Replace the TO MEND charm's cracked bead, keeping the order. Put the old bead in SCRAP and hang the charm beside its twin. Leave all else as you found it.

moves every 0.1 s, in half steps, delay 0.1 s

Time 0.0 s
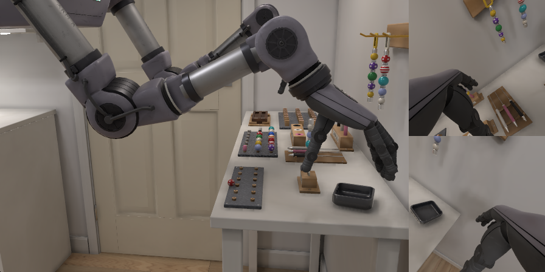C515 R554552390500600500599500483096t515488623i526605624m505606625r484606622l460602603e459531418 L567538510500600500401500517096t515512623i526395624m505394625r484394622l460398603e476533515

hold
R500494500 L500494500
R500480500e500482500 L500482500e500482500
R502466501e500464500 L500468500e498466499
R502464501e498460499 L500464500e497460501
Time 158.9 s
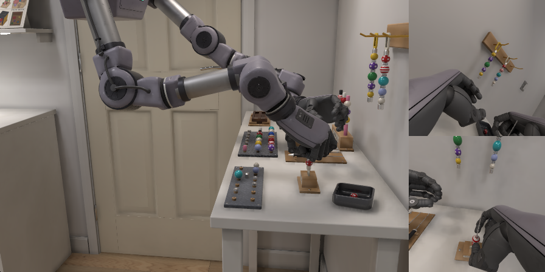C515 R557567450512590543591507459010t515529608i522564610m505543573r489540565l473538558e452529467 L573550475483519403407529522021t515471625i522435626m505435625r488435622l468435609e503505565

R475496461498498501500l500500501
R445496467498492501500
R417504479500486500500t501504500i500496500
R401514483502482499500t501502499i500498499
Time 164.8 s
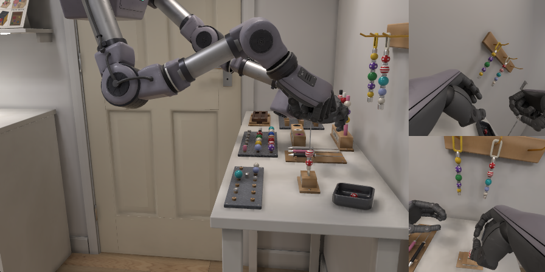C515 R557546450512590543591507460000t515536609i522555610m505544569r488541561l473539555e455527463 L573550475483519403407529522021t515471625i522435626m505435625r488435622l468435609e503505565

R498506501500502500500
R498508501
R500508500
R500510500
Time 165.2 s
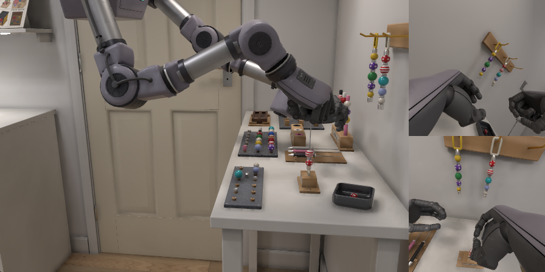C515 R557547450512590542591507459000t515536609i522555610m505544569r488541561l473539555e454528464 L573550475483519403407529522021t515471625i522435626m505435625r488435622l468435609e503505565

R500516500
R500526500
R500532500
R500538500
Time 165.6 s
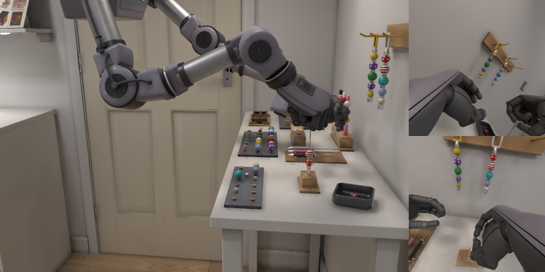C515 R557552450512590542591507459000t515536609i522555610m505544569r488541561l473539555e453528465 L573550475483519403407529522021t515471625i522435626m505435625r488435622l468435609e503505565

R500544500
R500542500
R500536500
R500526500
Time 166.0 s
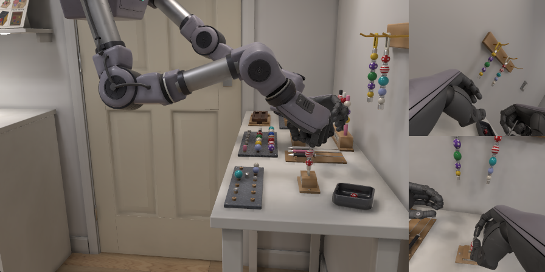C515 R557561450512590543591507459000t515536609i522555610m505544569r488541561l473539555e452529466 L573550475483519403407529522021t515471625i522435626m505435625r488435622l468435609e503505565

R500518500
R500510500
hold
hold
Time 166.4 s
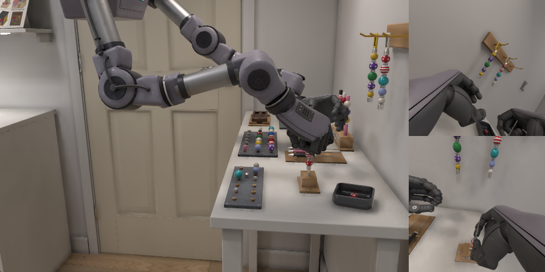C515 R557564450512590542591507459000t515536609i522555610m505544569r488541561l473539555e452529467 L573550475483519403407529522021t515471625i522435626m505435625r488435622l468435609e503505565

hold
Rt501501499i500498499
Rt501500500i500499500
Rt500499500i500501500
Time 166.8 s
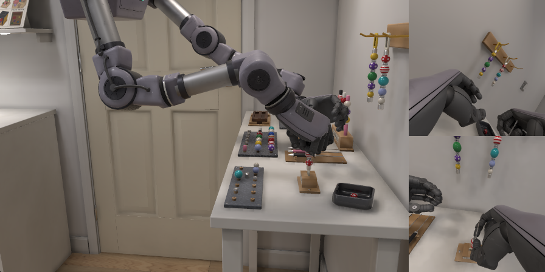C515 R557564450512590542591507459000t516536609i522555610m505544569r488541561l473539555e452529467 L573550475483519403407529522021t515471625i522435626m505435625r488435622l468435609e503505565

hold
Rt499498500i500502500
Rt500496500i501505500m500500503r500499502l500499502
Rt500498500m500500504r500499504l500499503
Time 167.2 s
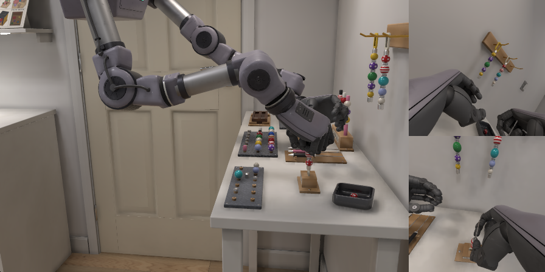C515 R557564450512590542591507459002t515534609i522557610m505544569r489541561l473538556e452529467 L573550475483519403407529522021t515471625i522435626m505435625r488435622l468435609e503505565

Rm500500504
Rm500500503r500500503l500500502
hold
R497498490t500497500i500503500
R494496471t500495500i500505500
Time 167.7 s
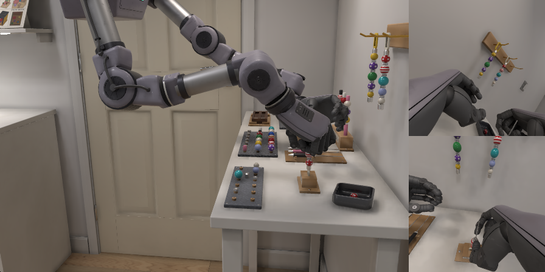C515 R557564450512590543591507459004t515533609i522560610m505544574r489540566l473538559e452529466 L573550475483519403407529522021t515471625i522435626m505435625r488435622l468435609e503505565

R476496463
R449496470
R420502485
R407510503
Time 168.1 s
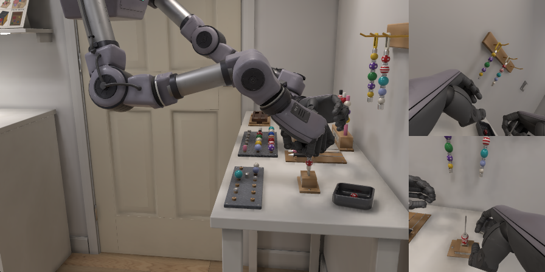C515 R549563444512590542591507459011t515528609i523565610m505544574r489540566l473538559e440529458 L573549475483519403407529522021t515471625i522435626m505435625r488435622l468435609e503505565

R403520516
R399526523
R405528524
R414528521500498500500
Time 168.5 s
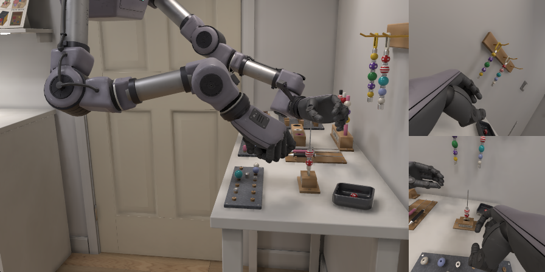C515 R528567447512590542591507459011t515528609i523565610m505544574r489540566l473538559e417528456 L573550475483519403407529522021t515471625i522435626m505435625r488435622l468435609e503505565

R434530520
R459534517
R483526511
R496514505
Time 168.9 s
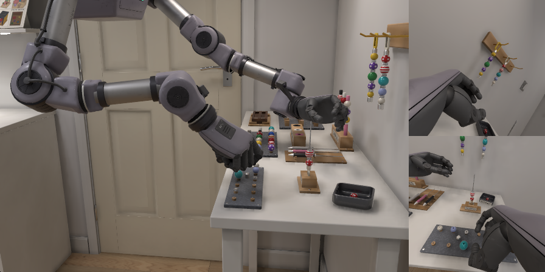C515 R516574452512590542591507459011t515528609i523565610m505544574r489540566l473538559e407526458 L573550475483519403407529522021t515471625i522435626m505435625r488435622l468435609e503505565

hold
hold
hold
R507512514
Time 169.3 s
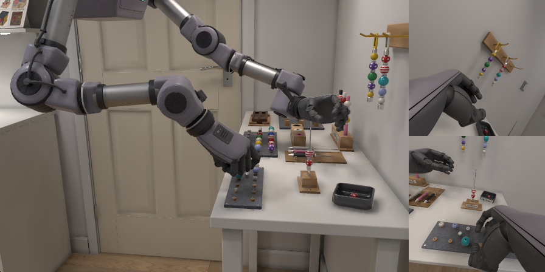C515 R516575452512590542591507459011t515528609i523565610m505544574r489540566l473538559e407526458 L573550475483519403407529522021t515471625i522435626m505435625r488435622l468435609e503505565

R512522528
R510524529
R505520518
R501516506
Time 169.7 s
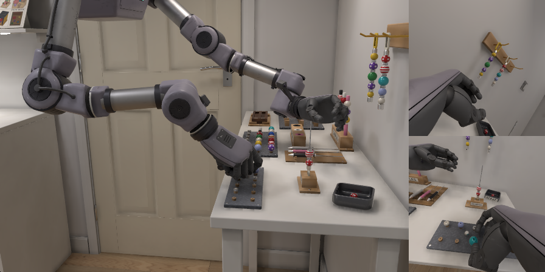C515 R517579457512590542591507459011t515528609i523565610m505544574r489540566l473538559e410530466 L573550475483519403407529522021t515471625i522435626m505435625r488435622l468435609e503505565

R500510504
hold
R500502500
Rt500504500i500498500
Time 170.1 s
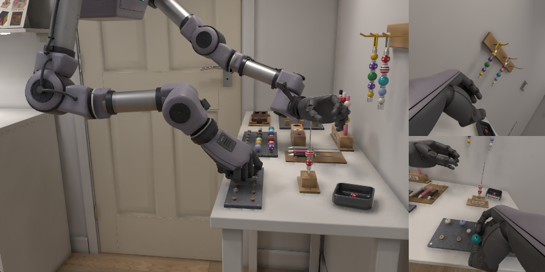C515 R517581457512590542591507459011t515528609i523565610m505544574r489540566l473538559e410530467 L573550475483519403407529522021t515471625i522435626m505435625r488435622l468435609e503505565

Rt500507500i499495500
hold
Rt500503500i499495500
Rt501498499i500499499
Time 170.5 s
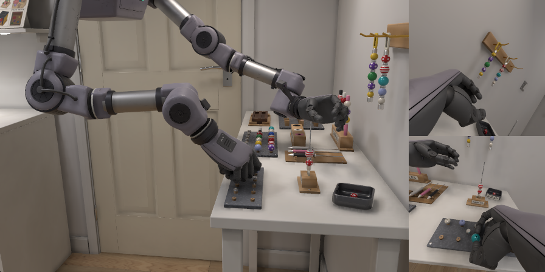C515 R517580457512590542591507459005t515533609i522561610m505544574r489540566l473538559e410530467 L573550475483519403407529522021t515471625i522435626m505435625r488435622l468435609e503505565

Rt501499498i500498498m500500498r500500498l500500499
Rt501502498i500497498m500500497r500500497l500500498
Rt500503499m500500497l500500497
Ri500498500m500500497r500500497
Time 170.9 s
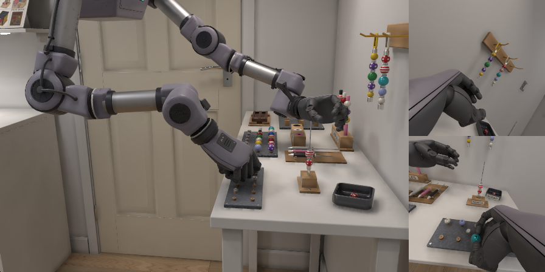C515 R517581457512590542591507459005t516531608i522560609m505544571r489540563l473538557e410530467 L573550475483519403407529522021t515471625i522435626m505435625r488435622l468435609e503505565

Rm500500497r500501498l500501498
hold
R500498500i500497499
R500488500
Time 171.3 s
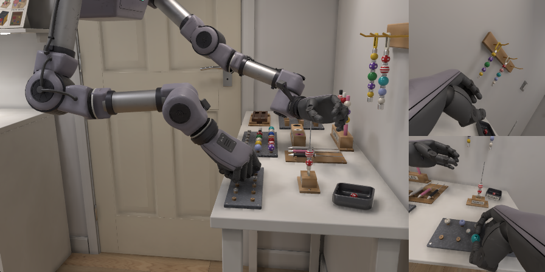C515 R517580457512590542591507459005t515532608i522560610m505544568r488541561l473539555e410530467 L573550475483519403407529522021t515471625i522435626m505435625r488435622l468435609e503505565

R500476500
R506464499
R516454496
R531444491
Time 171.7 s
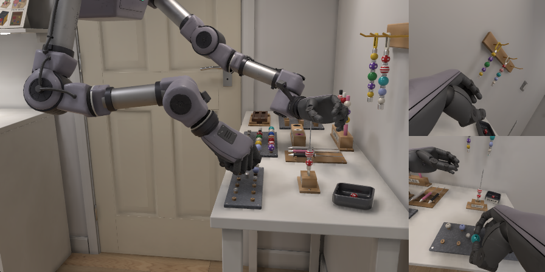C515 R519573457512590542591507459005t515532608i522560610m505544568r488541561l473539555e411530465 L573550475483519403407529522021t515471625i522435626m505435625r488435622l468435609e503505565

R543442487
R551434485
R559426483
R562422481
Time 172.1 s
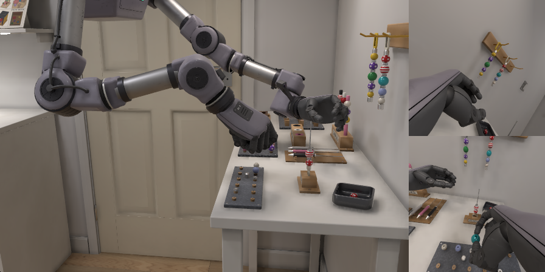C515 R529559453512590542591507459005t515532608i522560610m505544568r488541561l473539555e422530459 L573550475483519403407529522021t515471625i522435626m505435625r488435622l468435609e503506565

R561424482
R560430485
R559442488
R561464496
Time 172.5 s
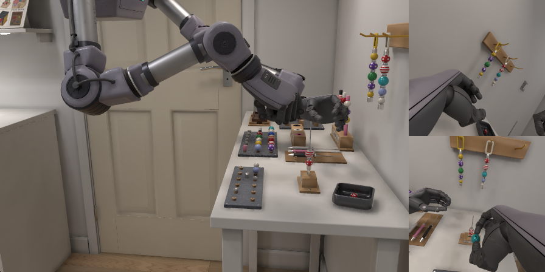C515 R542544450512590542591507459005t515532608i522560610m505544568r488541561l473539555e439528456 L573550475483519403407529522021t515471625i522435626m505435625r488435622l468435609e503506565

R560484503
R552500505
R545508504
R532512501
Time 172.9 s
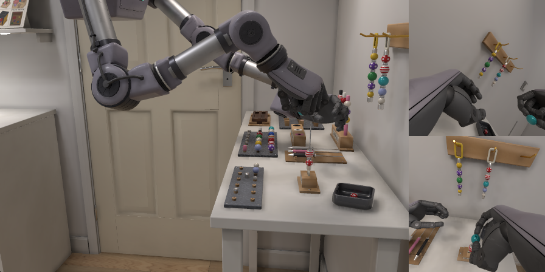C515 R554543450512590542591507460005t515532608i522560610m505544568r488541561l473539555e452527461 L573549475483519403407529522021t515471625i522435626m505435625r488435622l468435609e503505565

R521514502
R510510502
hold
hold
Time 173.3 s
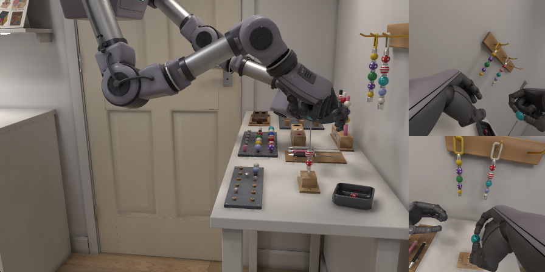C515 R557545451512590542591507460005t515532608i522560610m505544568r488541561l473539555e455527463 L573549475483519403407529522021t515471625i522435626m505435625r488435622l468435609e503505565

hold
R497500499
R497502499500502500500
R499504498
R500504500
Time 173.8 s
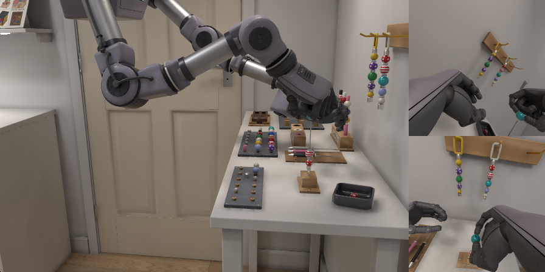C515 R557545450512590542591507459005t515532608i522560610m505544568r488541561l473539555e455527463 L573549475483519403407529522021t515471625i522435626m505435625r488435622l468435609e503505565

R500506500
R500508500
R500512500
R500514500
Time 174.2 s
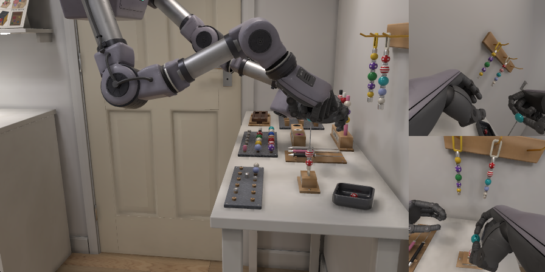C515 R557547450512590542591507459005t515532608i522560610m505544568r488541561l473539555e454528464 L573550475483519403407529522021t515471625i522435626m505435625r488435622l468435609e503505565

R500522500
R500530500
R498538501
R500538500
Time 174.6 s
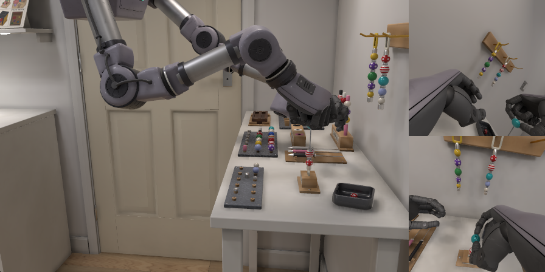C515 R557552450512590542591507459005t515532608i522560610m505544568r488541561l473539555e453528465 L573550475483519403407529522021t515471625i522435626m505435625r488435622l468435609e503505565

R500538500
R500532500
R500526500
R500520500
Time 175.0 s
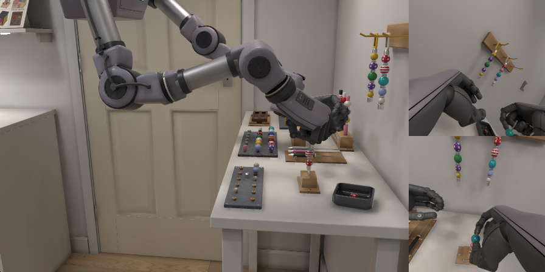C515 R557559450512590542591507459005t515532608i522560610m505544568r488541561l473539555e452529466 L573550475483519403407529522021t515471625i522435626m505435625r488435622l468435609e503505565

hold
R500502500
hold
hold
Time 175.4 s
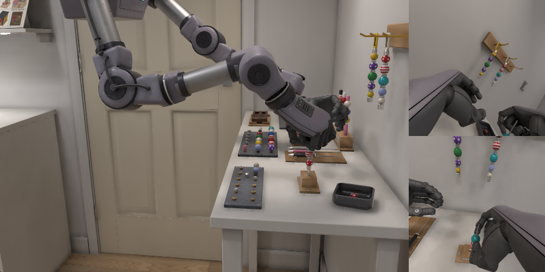C515 R557561450512590542591507459005t515532608i522560610m505544568r488541561l473539555e452529467 L573549475483519403407529522021t515471625i522435626m505435625r488435622l468435609e503505565

hold
hold
Ri500497498r500500499
Rt500501500i500499499
